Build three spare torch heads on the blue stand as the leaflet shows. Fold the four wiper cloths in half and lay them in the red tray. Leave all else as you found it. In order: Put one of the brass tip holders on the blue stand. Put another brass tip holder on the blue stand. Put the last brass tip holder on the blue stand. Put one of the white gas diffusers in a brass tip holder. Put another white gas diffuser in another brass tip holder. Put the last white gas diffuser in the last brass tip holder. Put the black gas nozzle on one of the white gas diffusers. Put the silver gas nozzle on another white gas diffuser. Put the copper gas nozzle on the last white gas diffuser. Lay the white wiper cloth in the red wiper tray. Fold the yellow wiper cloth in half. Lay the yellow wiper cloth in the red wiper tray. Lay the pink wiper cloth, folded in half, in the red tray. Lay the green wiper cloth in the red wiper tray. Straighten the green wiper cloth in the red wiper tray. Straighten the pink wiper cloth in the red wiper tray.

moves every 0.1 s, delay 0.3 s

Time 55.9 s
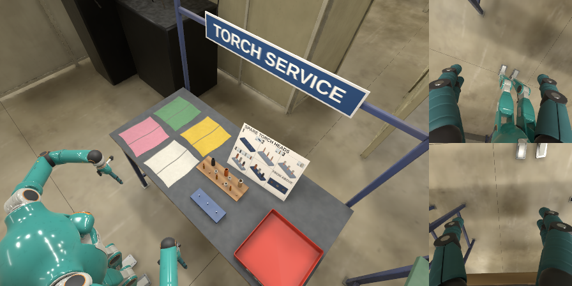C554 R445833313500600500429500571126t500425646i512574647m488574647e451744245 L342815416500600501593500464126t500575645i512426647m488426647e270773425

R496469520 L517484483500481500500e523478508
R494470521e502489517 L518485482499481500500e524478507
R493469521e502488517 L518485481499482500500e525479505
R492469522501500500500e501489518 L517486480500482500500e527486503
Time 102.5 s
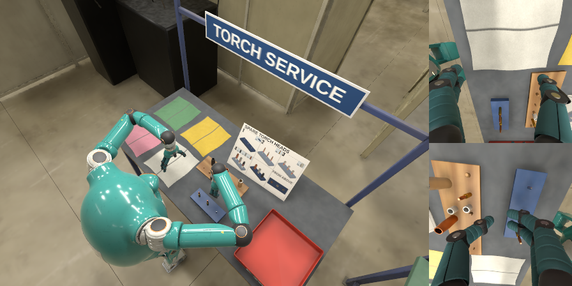C554 R502800386500600500445500416022t500480646i512519646m488519647e522741314 L437795430500600500576500565126t500575645i512426647m488426647e380749476

R521504514501494499500
R520505515500495500500e499501513
R519507515500497500500
R516509515500498500500
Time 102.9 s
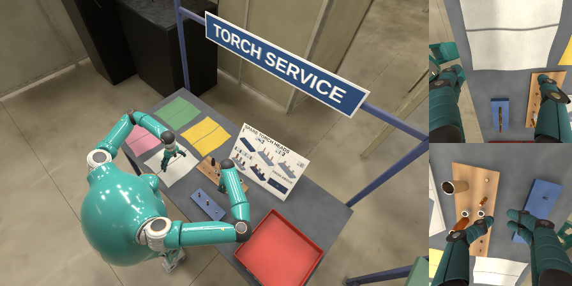C554 R513801393500600500454500411022t500480646i512519646m488519647e522743319 L437795431500600500576500565126t500575645i512426647m488426647e380749476

R510508509
hold
hold
hold
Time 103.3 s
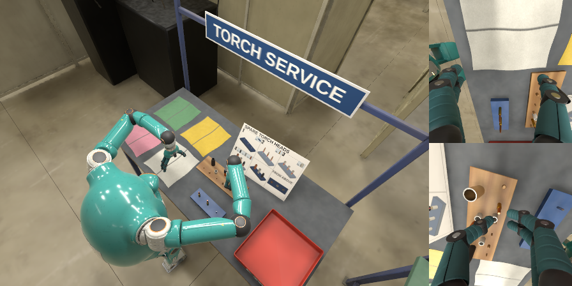C554 R520805400499600500458499409022t500480646i512519646m488519647e522744325 L437795431500600500576500565126t500575645i512426647m488426647e380749476

R500505500
R501509500
R500511500
R500511501
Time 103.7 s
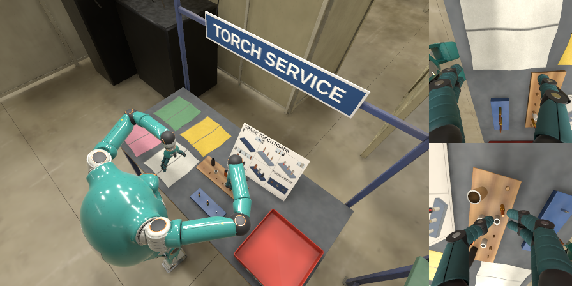C554 R521805400500600500458500409022t500480646i512519646m488519647e522745325 L437795430500600500576500565126t500575645i512426647m488426647e380749476

R500511501
R500511500
R500511500
R500512500
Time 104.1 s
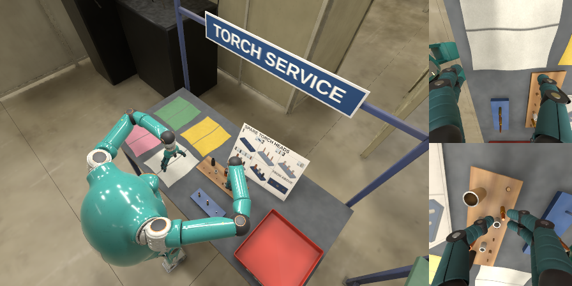C554 R521810400500600500458500409022t500480646i512519646m488519647e522747325 L437795430500600500576500565126t500575645i512426647m488426647e380749476

R501511500
R500511500
R500511500
R500511500
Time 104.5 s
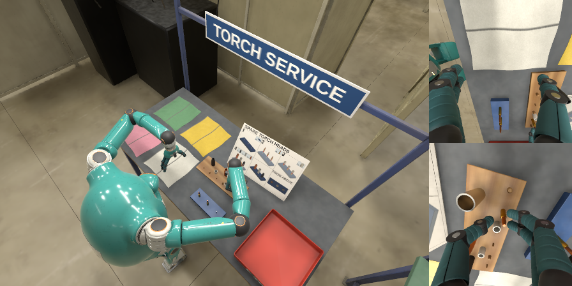C554 R521814400500600500458500409022t500480646i512519646m488519647e522749325 L437795431500600500576500565126t500575645i512426647m488426647e380749476

R500507500
hold
hold
R500500499t500504500i500497501m500495500
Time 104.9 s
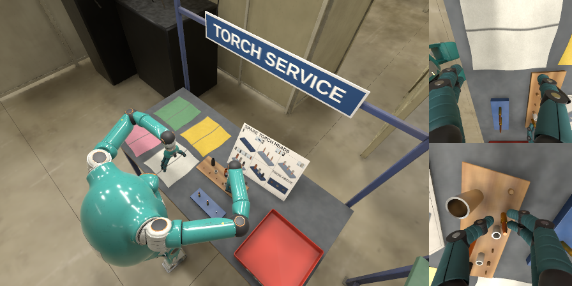C554 R521819400499600500458500409022t500480646i512519646m488519647e521752325 L437795431500600500576500565126t500575645i512426647m488426647e380749476

Rt500505500i500496501m500494500
Rt500505500i500496500m500494500
Rt500505500i500494500m500494500
Rt500505500i500494500m500494500
Rt500505500i500495500m500494500
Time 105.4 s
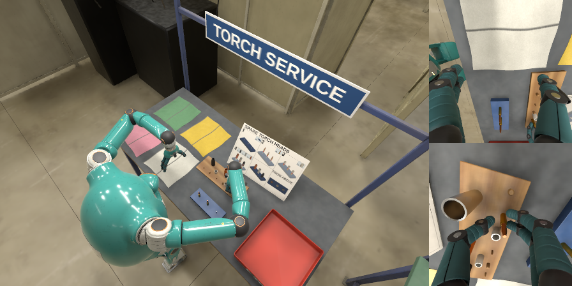C554 R521820400500600500458500409017t500483646i512517647m488516647e521752325 L437795431500600500576500565126t500575645i512426647m488426647e380749476

Rt500503500i500494500m500499499
Rt500499500i500494500
R500501500t500502499i500499499m500496498
Rt500505498i500498498m500493498
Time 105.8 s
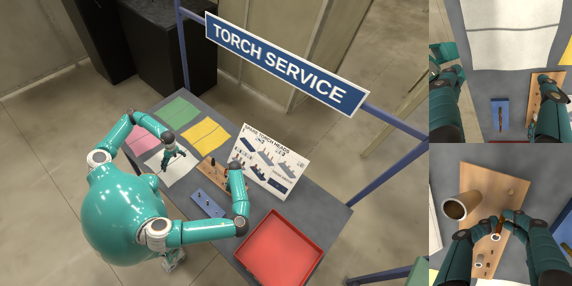C554 R521820400500600500458500409006t500488646i512511647m488511648e521752325 L437795431500600500576500565126t500575645i512426647m488426647e380749476

Rt500507497i500498498m500492498
R500500500
hold
hold
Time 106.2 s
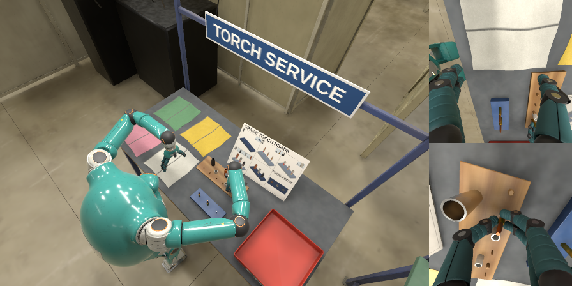C554 R521820400500600500458500409003t500489646i512506646m488511647e521752325 L437795431500600500576500565126t500575645i512426647m488426647e380749476

R501498500t500504499m500492497
R501497500
R500496500
R500496500
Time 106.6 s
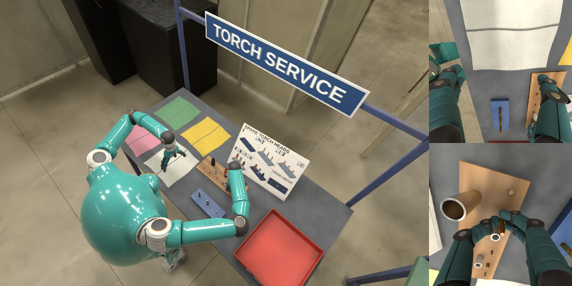C554 R521820400499600500458500409001t500490645i512505645m488511647e521752325 L437795431500600500576500565126t500575645i512426647m488426647e380749476

R500497500
hold
hold
hold
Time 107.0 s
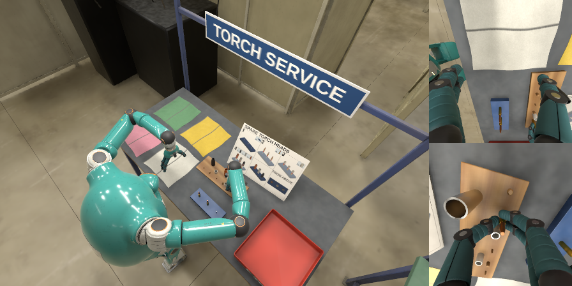C554 R521818400500600500458500409001t500490645i512505645m488511647e521751325 L437795431500600500576500565126t500575645i512426647m488426647e380749476

R500491500
R499482500
R496480498501501499500
R493484494501502499500
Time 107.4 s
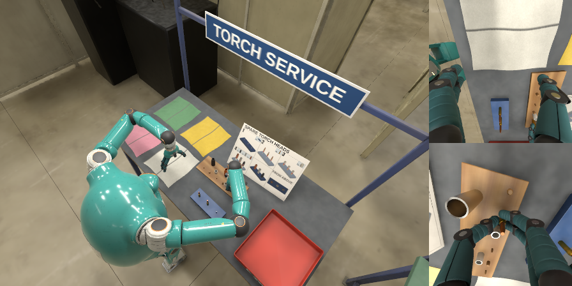C554 R521818400500600500458500409001t500490645i512505645m488511647e521751325 L437795431500600500576500565126t500575645i512426647m488426647e380749476

R490487490500503499500e502489490
R488491487500504499500
R487494485500504499500
R488496484500505500500
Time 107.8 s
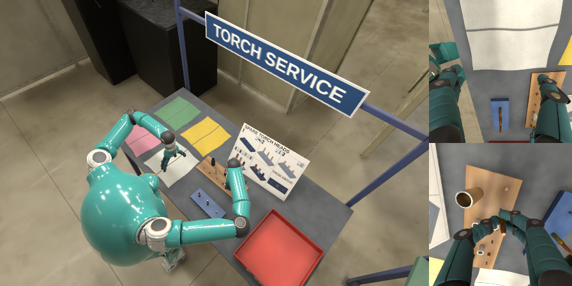C554 R519810398501600501456501410001t500490645i512505645m488510647e522746322 L437795431500600500576500565126t500575645i512426647m488426647e380749476

R489498483500506501500
R490498482500506501500
R491498481500505500500
R491498481500505500500
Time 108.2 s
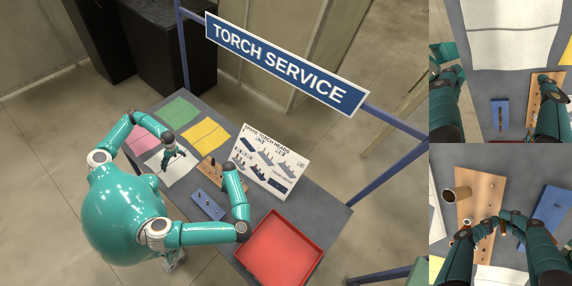C554 R514807392502600501451502413001t500490645i512505645m488510647e522744317 L437795431500600500576500565126t500575645i512426647m488426647e380749477

R492499481500506500500
R492499481500506500500
R492499481499505500500
R492499481499505500500
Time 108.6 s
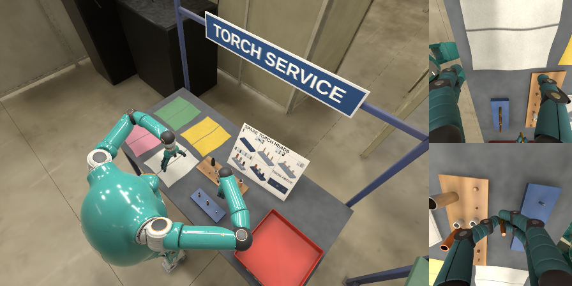C554 R510807384502600501443502418001t500490645i512505645m488510647e522743309 L437795431500600500576500565126t500575645i512426647m488426647e380750477

R492500481500505500500
R491500482500505501500
R490502483500504501500
R490505483
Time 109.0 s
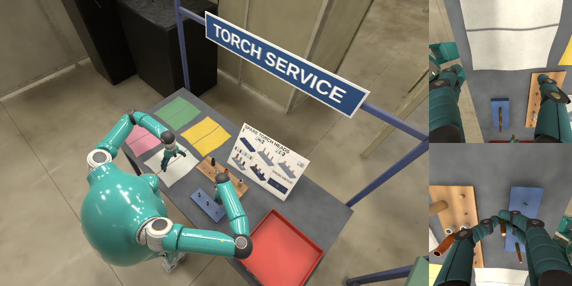C554 R506806375503600501437502423001t500490645i512505645m488510647e521741302 L437795431500600500576500565126t500575645i512426647m488426647e380750477

R490508484i500498499
R491509487
R494506492
hold
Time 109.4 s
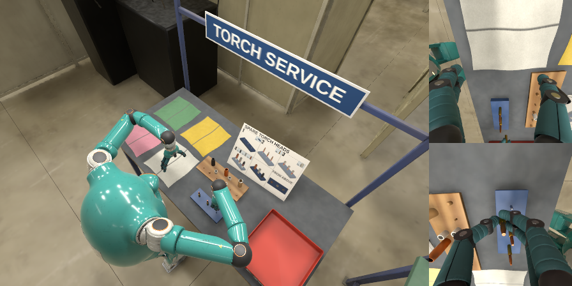C554 R502807367502600501432502426001t500490645i512505645m488510647e520739295 L437795431500600500576500565126t500575645i512426647m488426647e380750477

hold
hold
R500502500499500501500
R500504500498500501500
